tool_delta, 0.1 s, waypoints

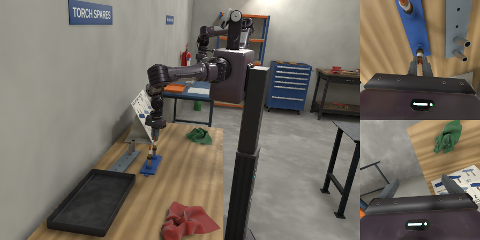R 178 330 2182, 0 100 0, -40 0 -92, 110. L -99 635 1550, 0 100 0, -89 0 46, 11. Base. Camera 775, 2 32 95, 100 -7 0

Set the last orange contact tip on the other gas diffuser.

R500501500500500500500 L500499501500500599497 B500499500
